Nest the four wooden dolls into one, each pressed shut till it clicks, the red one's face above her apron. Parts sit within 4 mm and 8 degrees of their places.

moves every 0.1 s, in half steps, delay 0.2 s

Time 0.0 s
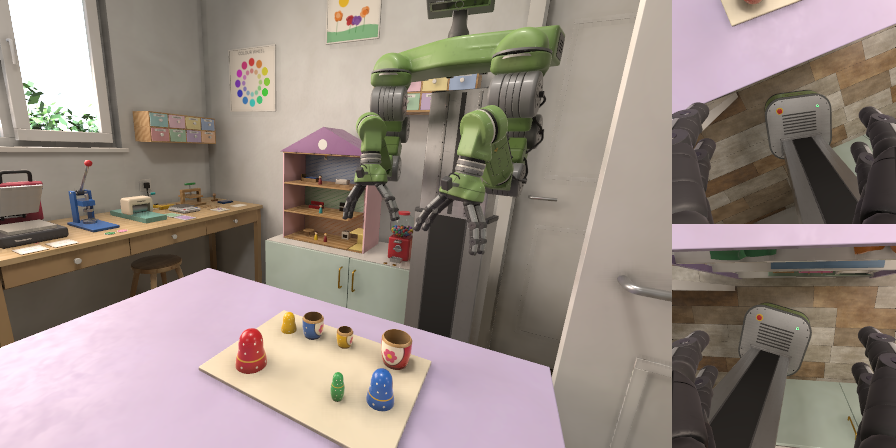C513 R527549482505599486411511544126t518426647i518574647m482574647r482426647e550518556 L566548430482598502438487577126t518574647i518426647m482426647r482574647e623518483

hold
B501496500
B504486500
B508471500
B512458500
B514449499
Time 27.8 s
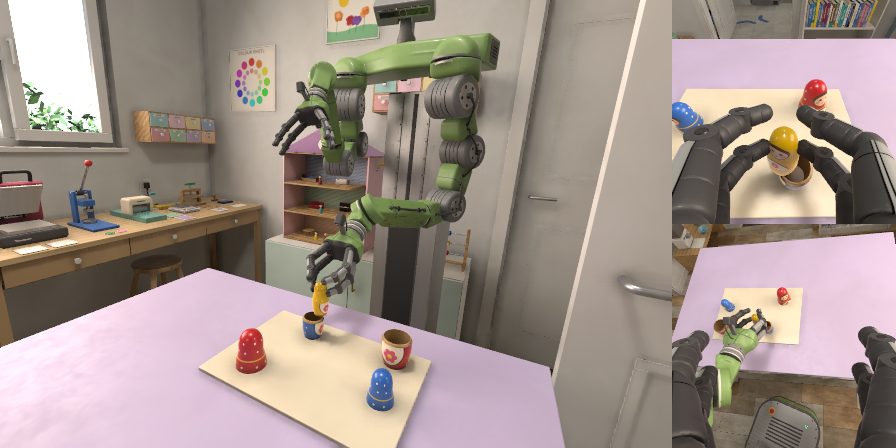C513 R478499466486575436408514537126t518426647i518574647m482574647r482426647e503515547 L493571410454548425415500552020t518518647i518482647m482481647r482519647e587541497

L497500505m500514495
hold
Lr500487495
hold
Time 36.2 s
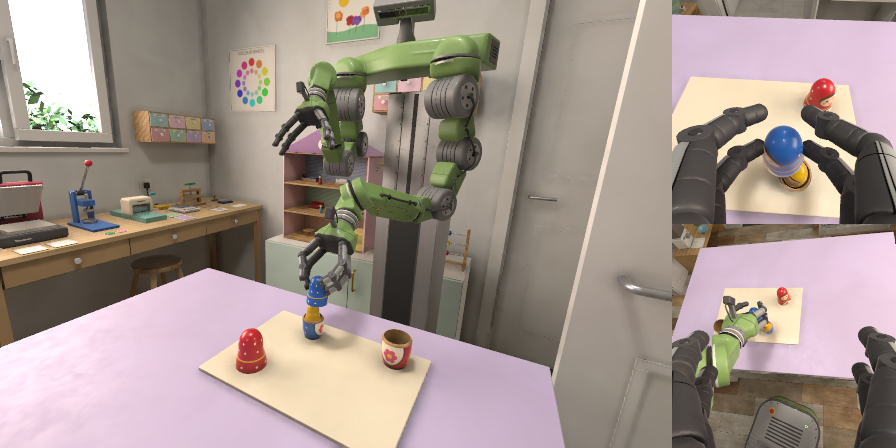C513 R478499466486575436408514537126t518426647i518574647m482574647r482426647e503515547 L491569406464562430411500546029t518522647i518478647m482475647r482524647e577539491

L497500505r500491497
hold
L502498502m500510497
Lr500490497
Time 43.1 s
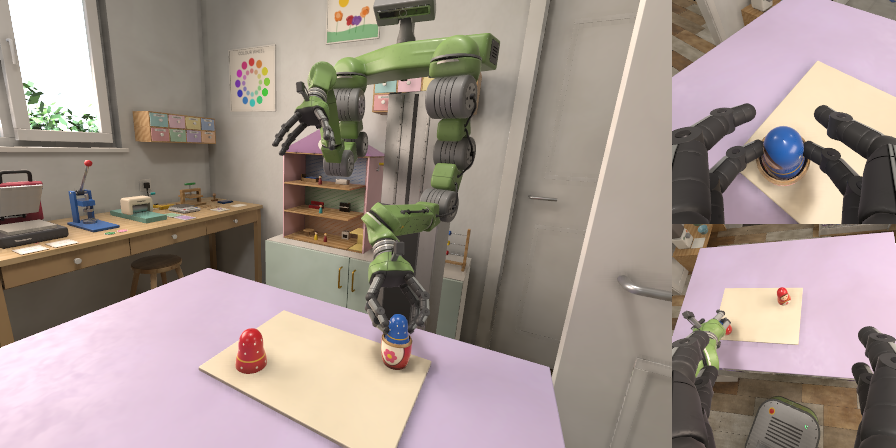C513 R478499466486575436408514537126t518426647i518574647m482574647r482426647e503515547 L533581388508561421400501491053t518535647i518466647m482475645r482524645e581541493

Lm500496500r500504500
Lm500495501r500506501
Lm500492502r500509502
L499498504m500492502r500508502
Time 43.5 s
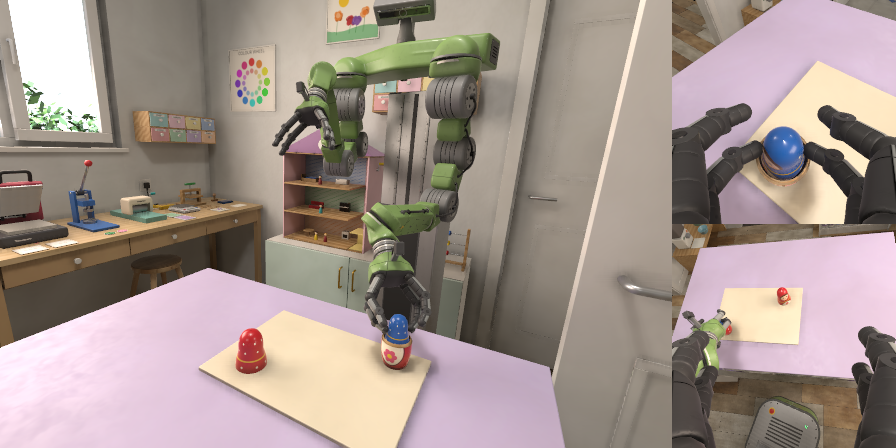C513 R478499466486575436408514537126t518426647i518574647m482574647r482426647e503515547 L533581388508561421400501491057t518537647i518464647m482472644r482527644e581541493

L500486508m500494502r500506502
L497470516500502500500
L483450523504510501500
L465438527510520500500r500501500
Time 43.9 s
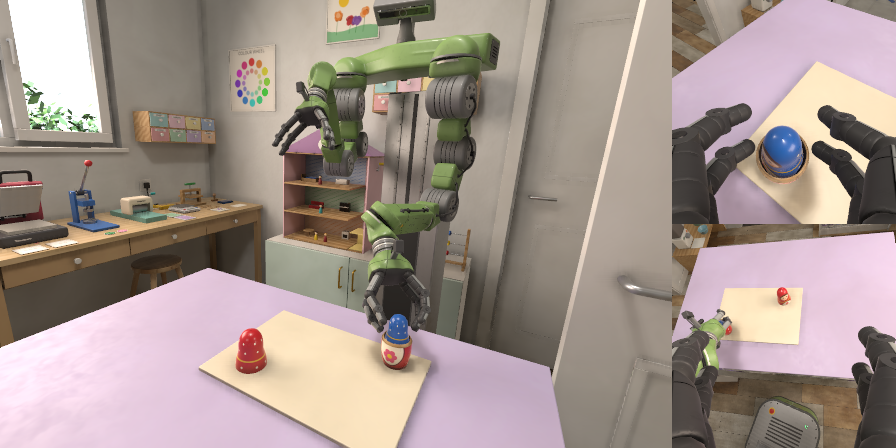C513 R478499466486576436408514537126t518426647i518574647m482574647r482426647e503515547 L533580389507561421400500491057t518537647i518464647m482464646r482536646e581540494

L443448518515526499500
L423470504516530499500
L415490494516532499500
L418500491519534498500
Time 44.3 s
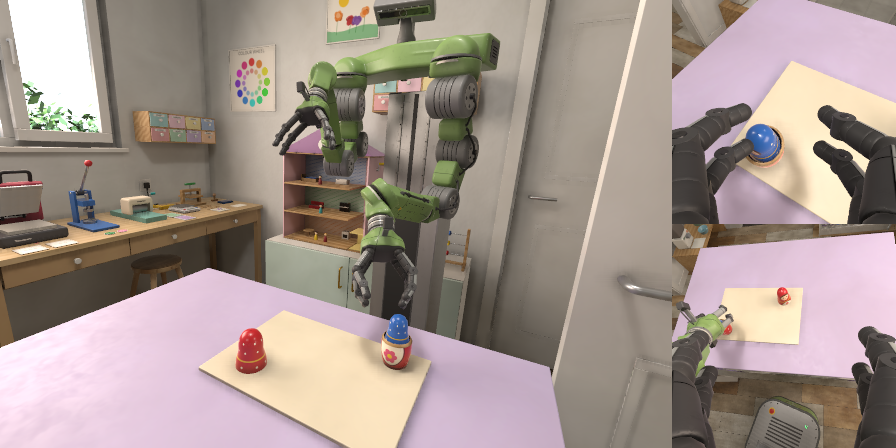C513 R478499466486575436408514537126t518426647i518574647m482574647r482426647e503515547 L523570393497567426400501505058t518537647i518463647m482463647r482537647e581538494

L422504489519534498500
L427502488517534497500
L426502490515532495500
L426502492516532493500
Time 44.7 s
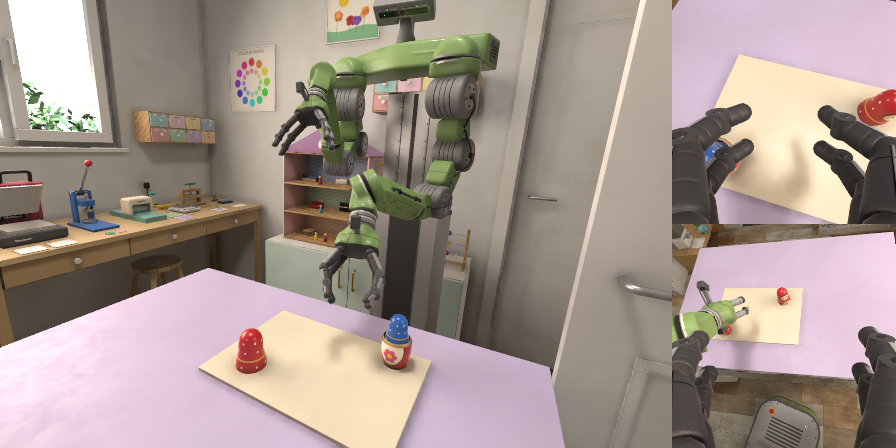C513 R478499466486576436408514537126t518426647i518574647m482574647r482426647e503515547 L506570391482576437404501529058t518537647i518463647m482463647r482537647e572536485

L424502492516534493500
L424504492516534493500
L418504491516534491500
L416504492516532491500
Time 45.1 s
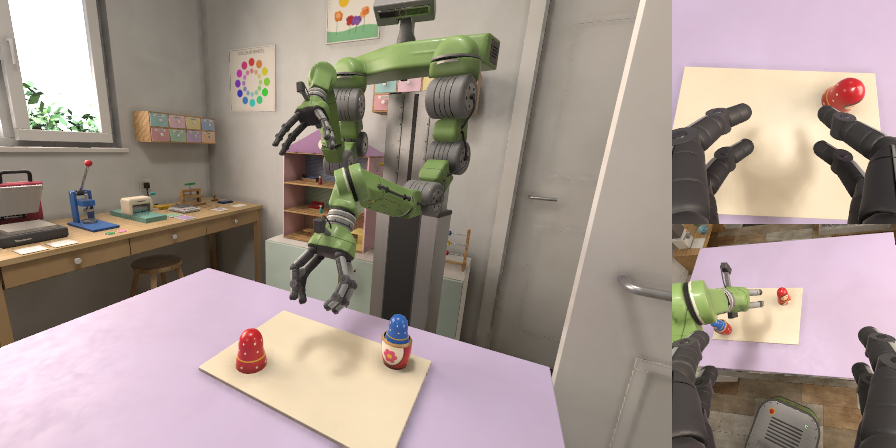C513 R478499466486575436408514537126t518426647i518574647m482574647r482426647e504515547 L490571389473583452414501550058t518537647i518463647m482463647r482537647e562533475

L414502492514530493500
L418504493510528492500
L434500494508520493500
L455500499505514495500
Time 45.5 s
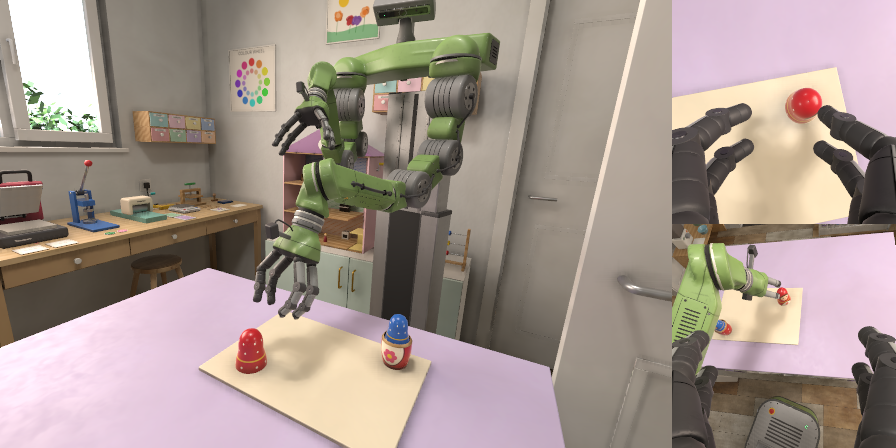C513 R478499466486575436408514537126t518426647i518574647m482574647r482426647e504515547 L472573388469589467427500568058t518537647i518463647m482463647r482537647e549525463

L475500501
L489498502500504500500
L498496500
L502500500
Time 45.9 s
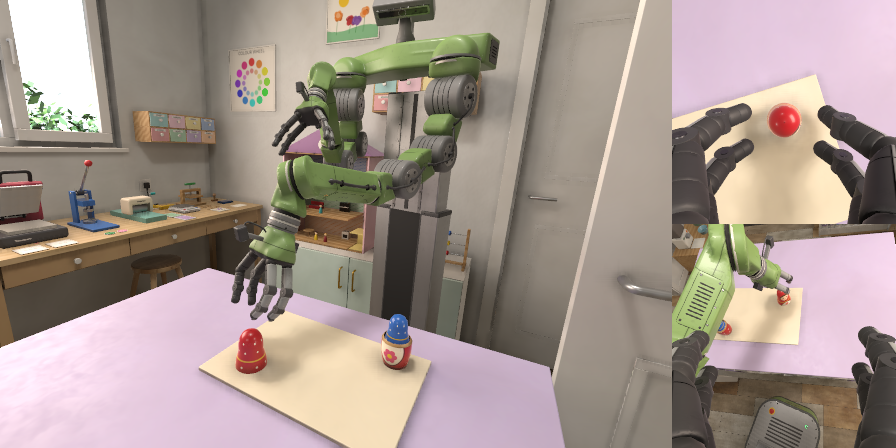C513 R478499466486575436408514537126t518426647i518574647m482574647r482426647e504515547 L463573387470591473433500575058t518537647i518463647m482463647r482537647e540518456

L502500500
hold
L500500502
L498510500
L497524497
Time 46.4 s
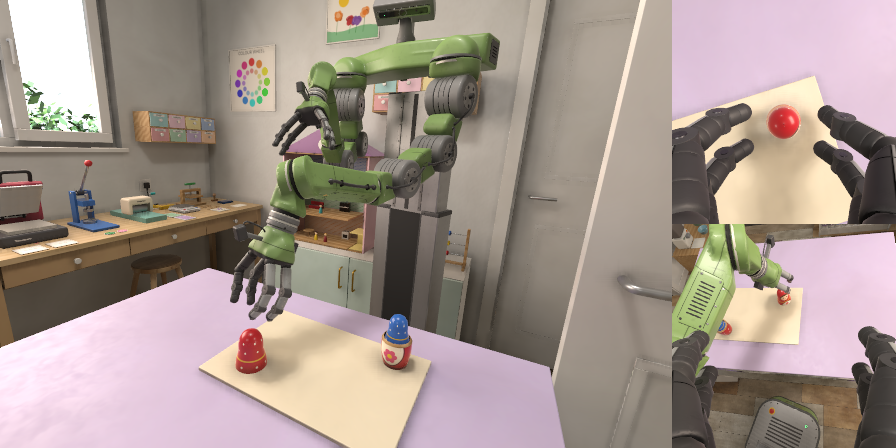C513 R478499466486575436408514537126t518426647i518574647m482574647r482426647e504515547 L463573387469591473434500575058t518537647i518463647m482463647r482537647e539518456

L493538492
L491550492
L490556492
L490554492
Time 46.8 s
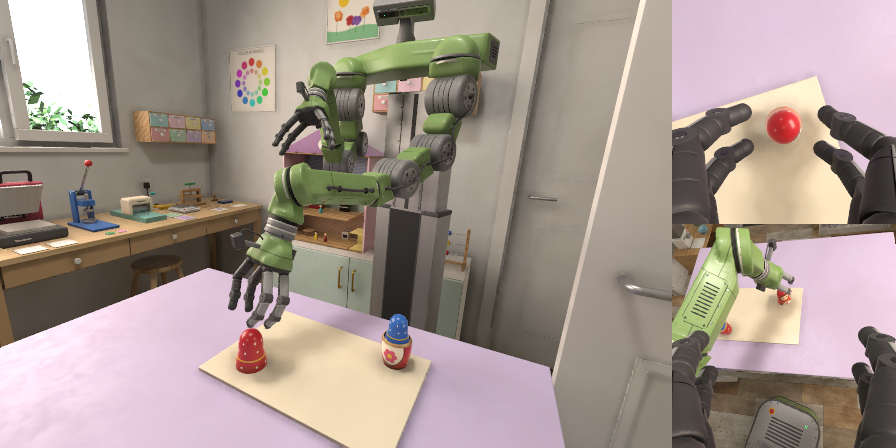C513 R478499466486575436408514537126t518426647i518574647m482574647r482426647e504515547 L462578386470591473434500575058t518537647i518463647m482463647r482537647e538518455

L493540492
L497526497
L498514500
L500508500
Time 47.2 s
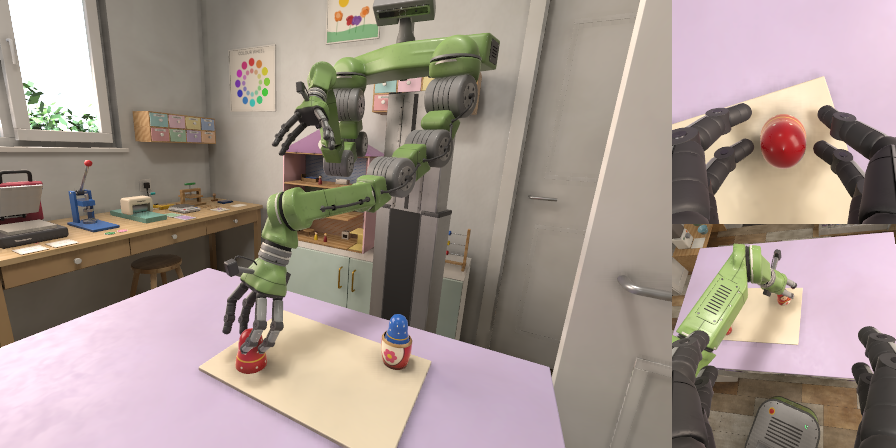C513 R478499466486575436408514537126t518426647i518574647m482574647r482426647e504515547 L460589384470591473434500575058t518537647i518463647m482463647r482537647e535516452

hold
hold
hold
hold
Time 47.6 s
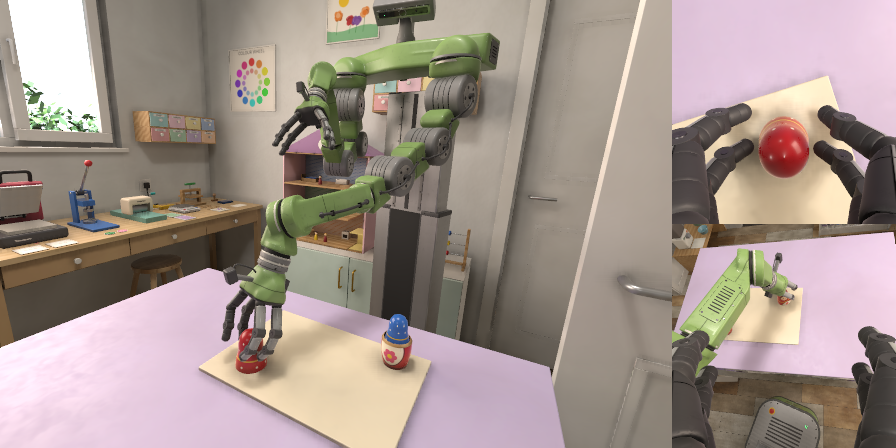C513 R478499466486575436408514537126t518426647i518574647m482574647r482426647e504515547 L459592383470591473434500575058t518537647i518463647m482463647r482537647e534516451

Lt500498500i500502500m500502500r500498500
Lt500492500i500508500m500508500r500492500
Lt500497500i500503500m500503500r500497500
Lt500489498i500516497m500516497r500484497
Lt500497500i500503500m500503500r500497500
Lt500495500i500504500m500504500r500496500
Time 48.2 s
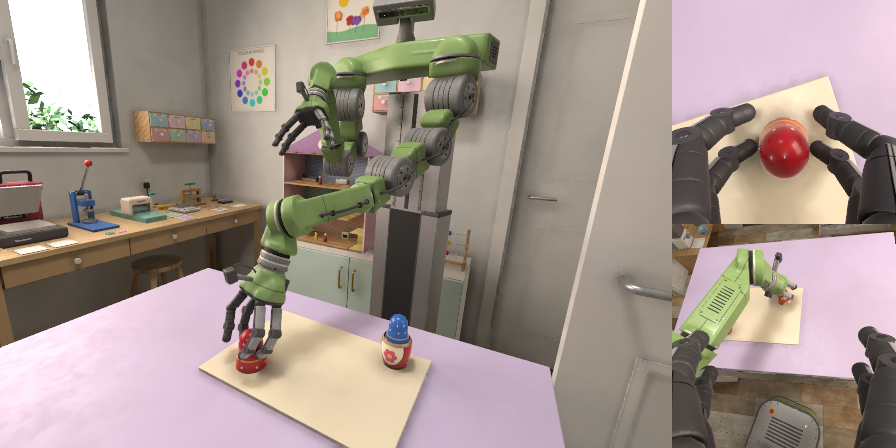C513 R478499466486575436408514537126t518426647i518574647m482574647r482426647e504515547 L459591383470591473434500575048t518532647i518468647m482468647r482532647e534516451

Lt500494498i500509498m500513497r500488497
Lt500484495i500524492m500527491r500473492
L502496502t500481493i500528489m500532488r500468488
L502482502500498500500t500506503i500491503m500502501r500498501
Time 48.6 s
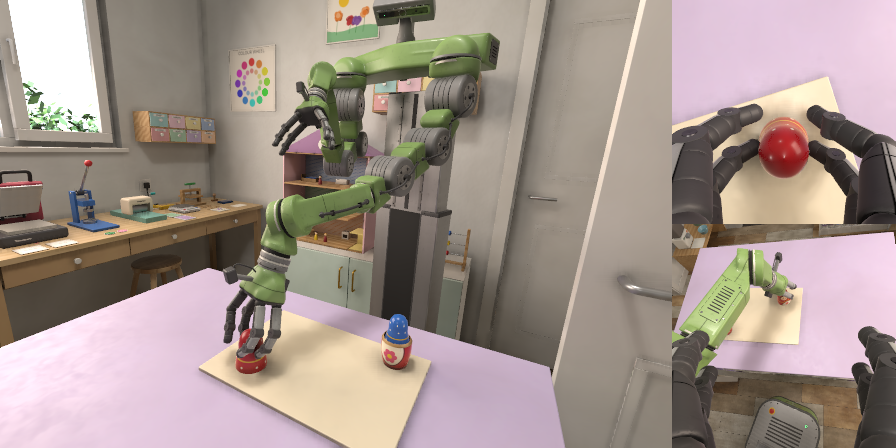C513 R478499466486575436408514537126t518426647i518574647m482574647r482426647e504515547 L459591383470591473434500575035t518526646i518475646m482471647r482529646e534516451

L502464502500492500500t500513505r500498501
L508440502500476500500m500502500
L514420501500458500500m500504499r500496500
L522414501500446500500t500501500r500495499
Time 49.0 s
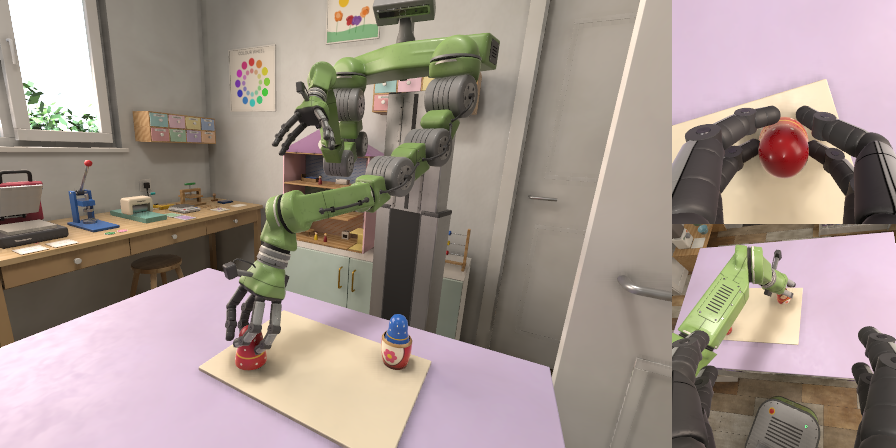C513 R478499466486575436408514537126t518426647i518574647m482574647r482426647e504515547 L459588383470591472432500573023t518522646i518483645m482471647r482530647e534516452

L531420500500440500500m500505499r500494499
L541432501500438500500
L549442502500440498500m500506499r500493499
L556452504500440498500
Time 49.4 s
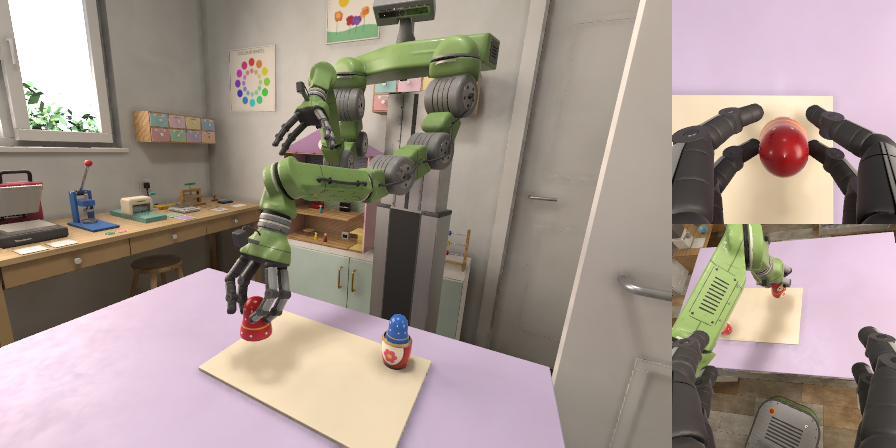C513 R478499466486575436408514537126t518426647i518574647m482574647r482426647e504515547 L464572383481591464411499546037t518526647i518474647m482471647r482530647e535515455

L560460505500440498500m500507498r500492498
L566470506500438500500r500492498
L567476504500438500500m500508498r500491498
L568486506500438498500r500491498
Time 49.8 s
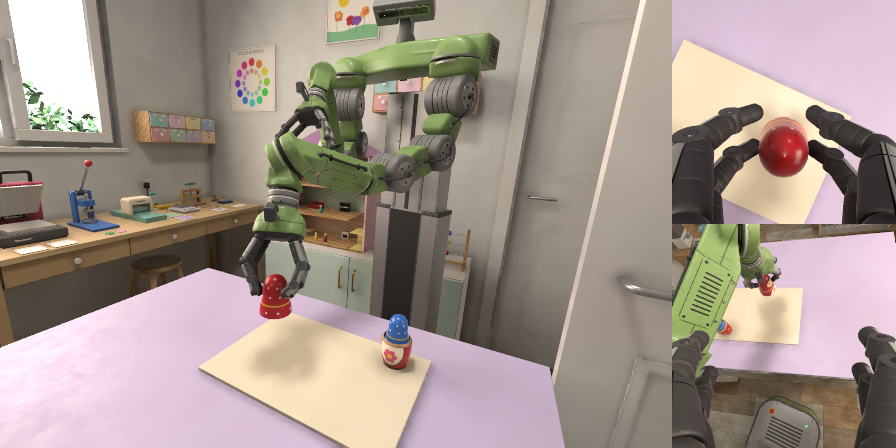C513 R478499466486575436408514537126t518426647i518574647m482574647r482426647e504515547 L475562383497591459400500506037t518526647i518474647m482471647r482529647e536514457

L568490506500440498500m500509498
L570496507500440498500r500491497
L570496507500438498500m500510498r500490497
L572498509500438498500
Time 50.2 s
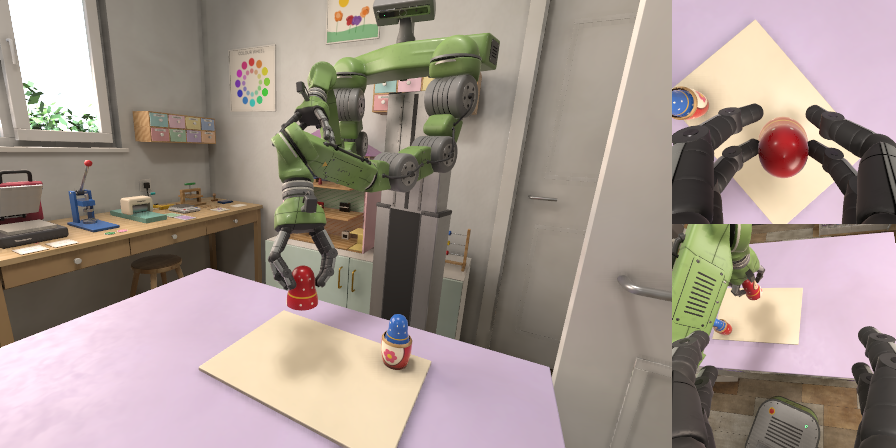C513 R478499466486575436408514537126t518426647i518574647m482574647r482426647e504515547 L490559384516591463409499459037t518526647i518474647m482471647r482529647e539514457

L572500509500440498500m500511498
L574502510502440498500r500489498
L574500510500438500500m500512497r500489497
L578500511500438500500
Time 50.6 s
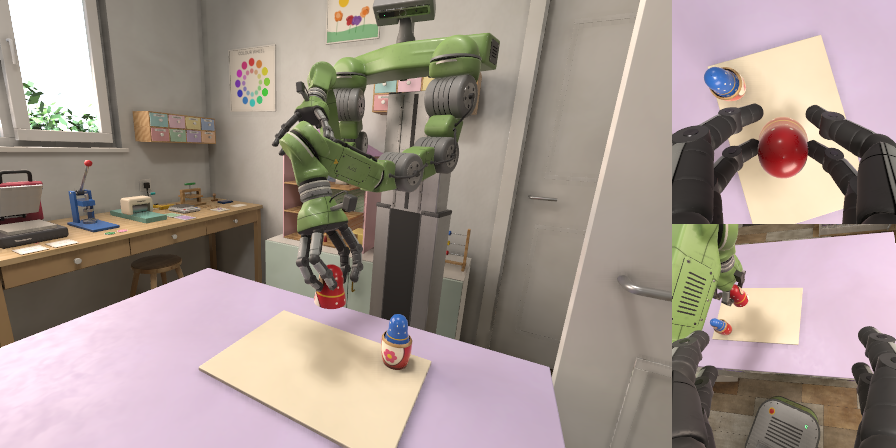C513 R478499466486575436408514537126t518426647i518574647m482574647r482426647e504515547 L503558386529591471430499428037t518526647i518474647m482471647r482528647e541514456

L579502511500440498500m500513497
L581504511502442498500r500488497
Re498502498 L581510511502446498500m500514497e533488491
L568510508500458498500r500487497
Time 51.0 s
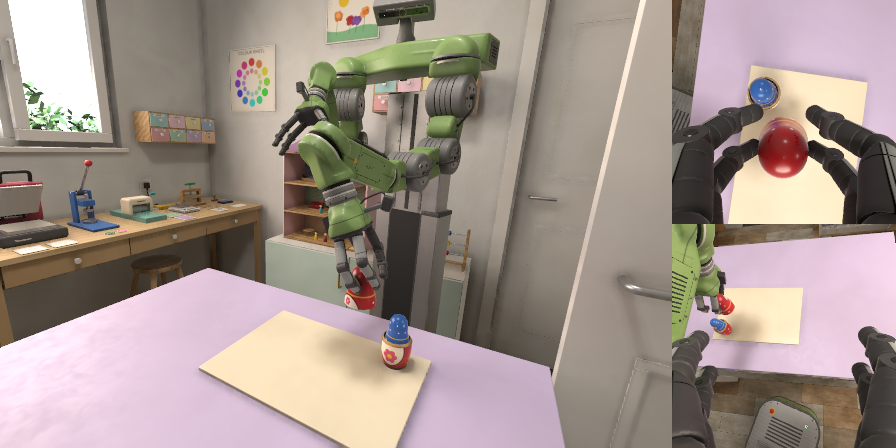C513 R478499466486575436408514537126t518426647i518574647m482574647r482426647e504515547 L519559388537592485466499406037t518526647i518474647m482471647r482528647e546513454

L548512506500470498500
L527512506500482500500m500515497
L511508504500492500500m500515496r500486497
hold
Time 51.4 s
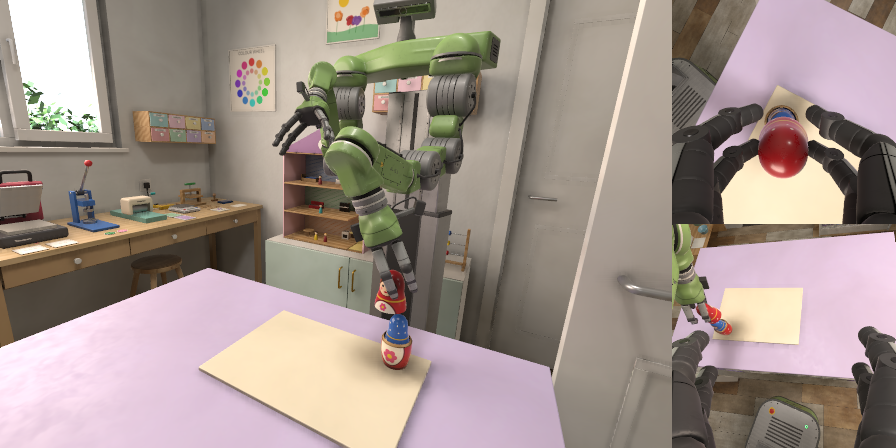C513 R478499466486575436408514537126t518426647i518574647m482574647r482426647e504515547 L532561390541591498497500400037t518526647i518474647m482471647r482528647e552512453

L502500502500498500500m500516496
Lr500485497
L502498502500500500500m500516496
L502500502r500484496
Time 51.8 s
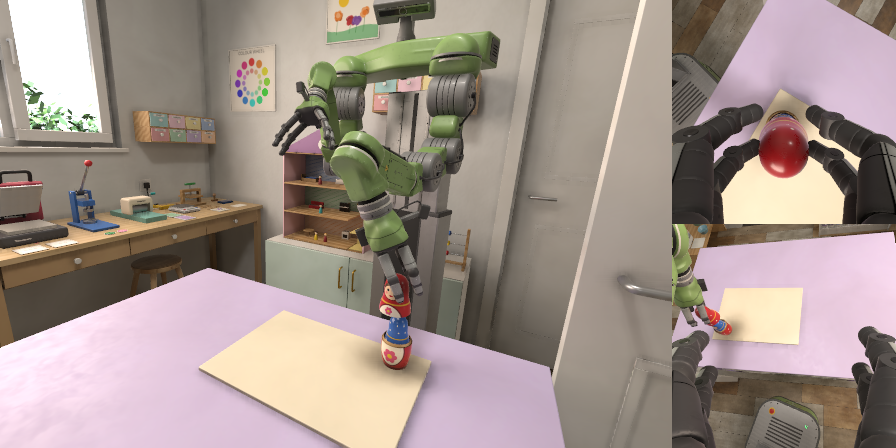C513 R478499466486575436408514537126t518426647i518574647m482574647r482426647e503515547 L534562390540592500501500400037t518526647i518474647m482472647r482529647e553513453

L505508503r500483496
L509518504m500516496
L514526503
L512534503m500517495r500482495
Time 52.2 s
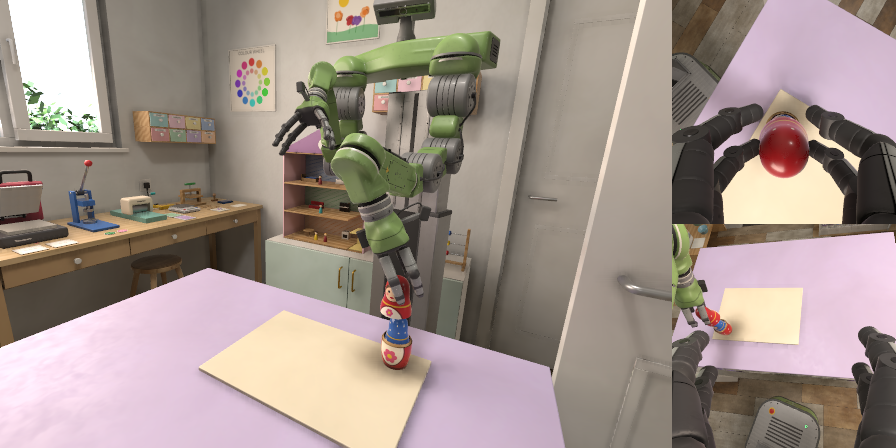C513 R478499466486575436408514537126t518426647i518574647m482574647r482426647e503515547 L534564390540591500501500400037t518526647i518474647m482472647r482529647e553513453

L507544504
L503550503m500518495
L502542502r500481495
L500528502
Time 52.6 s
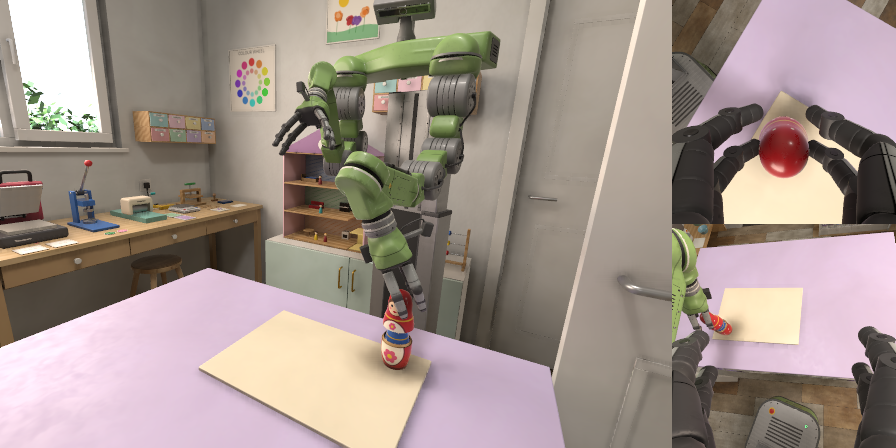C513 R478499466486575436408514537126t518426647i518574647m482574647r482426647e503515547 L536572390541591501501500400037t518526647i518474647m482472647r482529647e554518454

L500518502
L500514502r500480494
L502512502m500519494
L501512504r500480494
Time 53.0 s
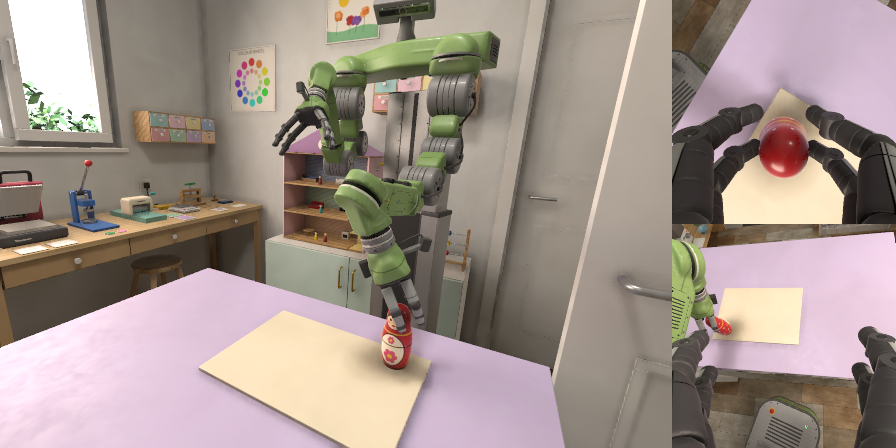C513 R478499466486575436408514537126t518426647i518574647m482574647r482426647e504515547 L536578390540591500501500400037t518526647i518474647m482472647r482528647e554522454

L502516502r500480494
L502518502m500520495r500479494
hold
Lm500521495
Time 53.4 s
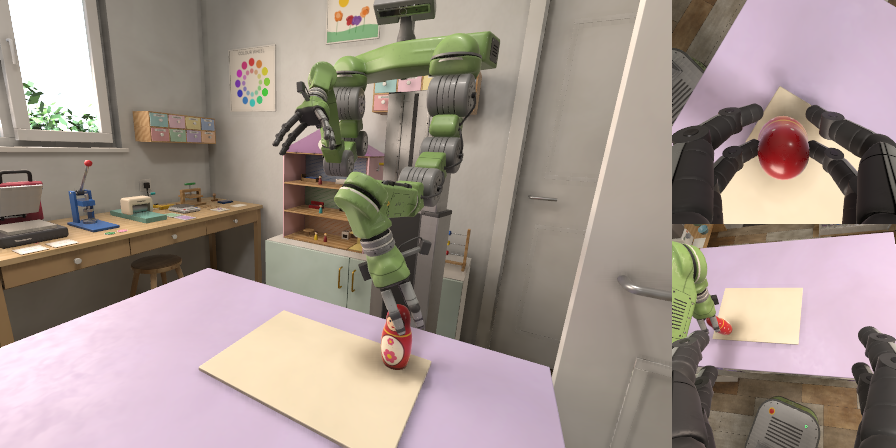C513 R478499466486575436408514537126t518426647i518574647m482574647r482426647e503515547 L536580390540592500501499400037t518526647i518474647m482471646r482528646e554523454

Lr500479494
hold
Lm500522495
Lr500478494
Lt500503500i500497500m500520495r500481495
L503504505t500508500i500492500m500514496r500487496
L503498505t500513500i500486500m500507498r500494498
L503498505t500516500i500483500m500499499r500502499
Lt500512500m500495500r500505500
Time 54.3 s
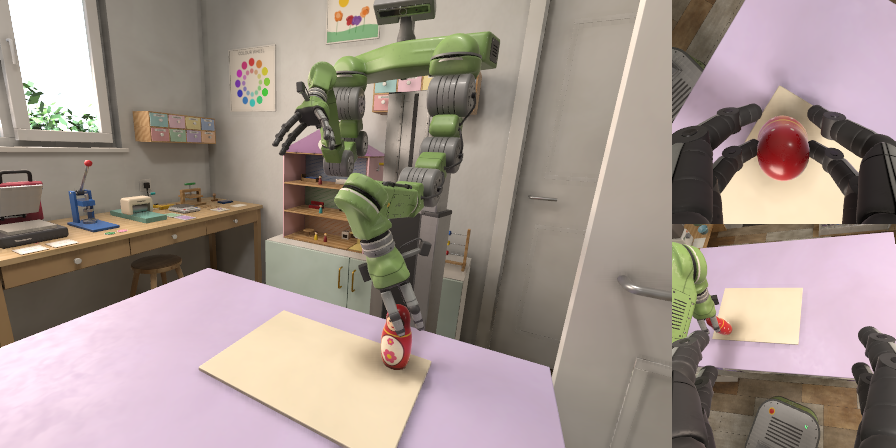C513 R478499466486575436408514537126t518426647i518574647m482574647r482426647e503515547 L536579390540592500501500400042t518529647i518471647m482471646r482528646e554523454

Lm500492500r500507500
L502496502m500490501r500509500
Lm500488501r500511501
Lm500490501r500510501
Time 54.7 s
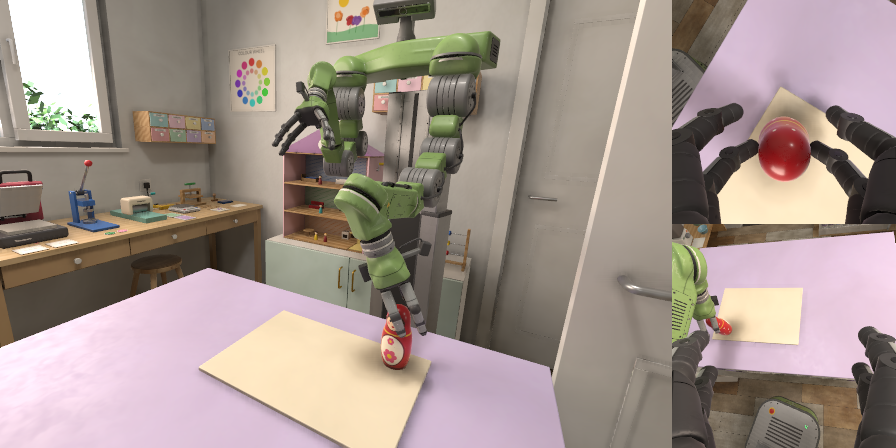C513 R478499466486576436408514537126t518426647i518574647m482574647r482426647e503515547 L536580390540591500501500400074t518545647i518455647m482466646r482534646e554523454

Lm500493500
L500498502r500504500
L500490502
L497480503
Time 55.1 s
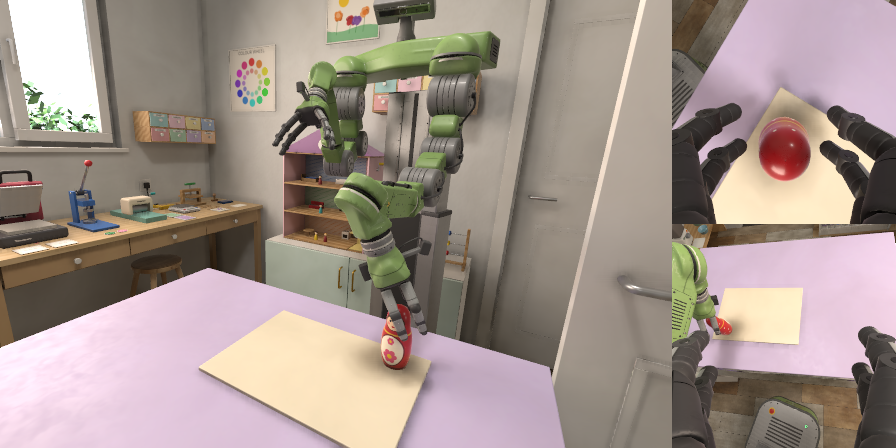C513 R478499466486575436408514537126t518426647i518574647m482574647r482426647e503515547 L536579390540591500501500400075t518545647i518455647m482456647r482544647e554523454

L495458503
L493436503500498500500
L491418502
L491414502
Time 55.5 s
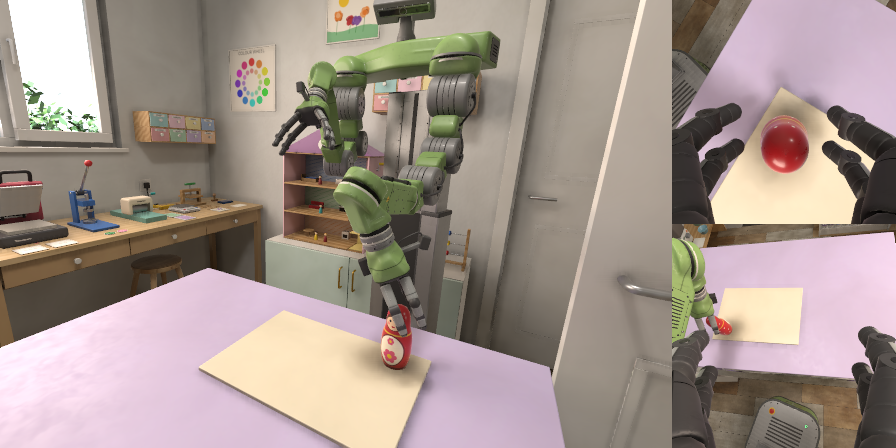C513 R478499466486575436408514537126t518426647i518574647m482574647r482426647e503515547 L536575390540591500501500400075t518545647i518455647m482454647r482546647e554521454

L491428502
L496450501
L498470502
L500482502
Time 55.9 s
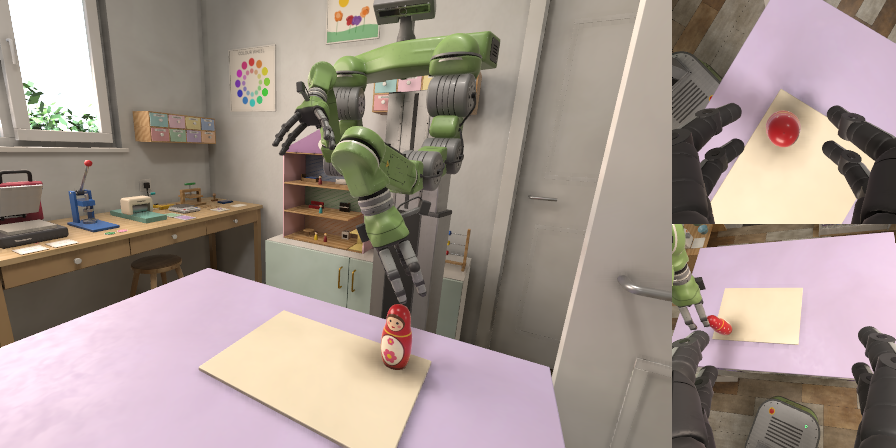C513 R478499466486575436408514537126t518426647i518574647m482574647r482426647e503515547 L534559390540592500501500400075t518545647i518455647m482454647r482546647e553511453

hold
hold
hold
hold
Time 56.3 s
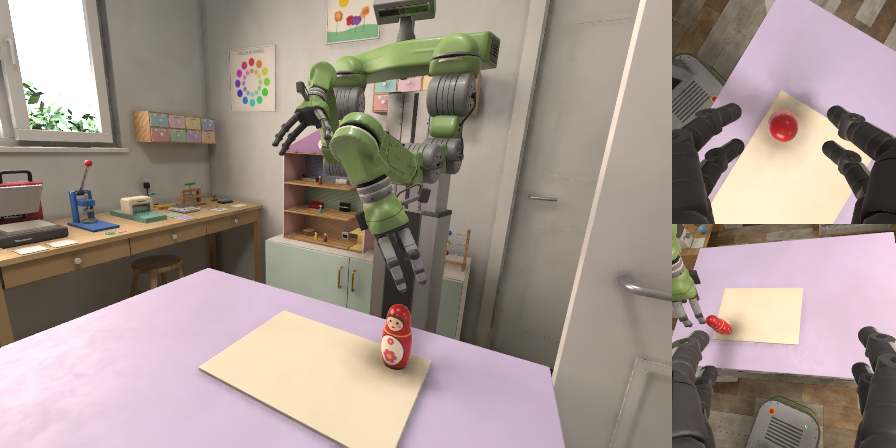C513 R478499466486575436408514537126t518426647i518574647m482574647r482426647e503515547 L533555390540592500501500400075t518545647i518455647m482454647r482546647e552508453

hold
hold
hold
hold
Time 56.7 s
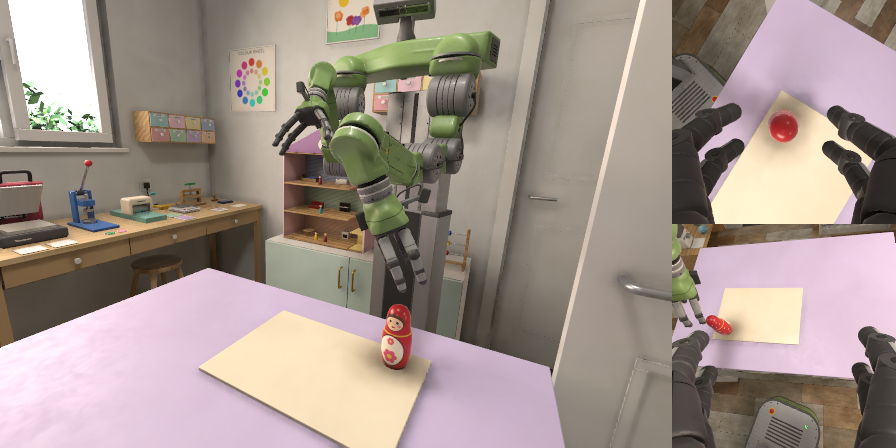C513 R478499466486575436408514537126t518426647i518574647m482574647r482426647e504515547 L533555390540591501501500400075t518545647i518455647m482454647r482546647e552508453

hold
hold
hold
hold
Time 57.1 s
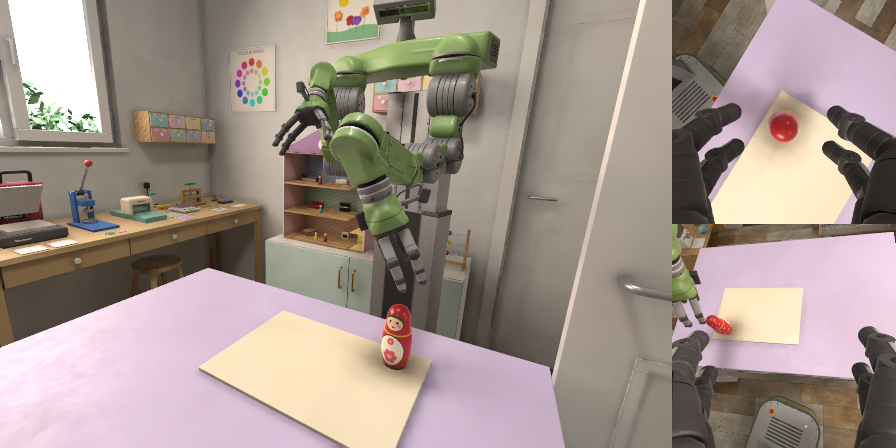C513 R478499466486575436408514537126t518426647i518574647m482574647r482426647e503515547 L533555390540591501501500400075t518545647i518455647m482454647r482546647e552508453

done
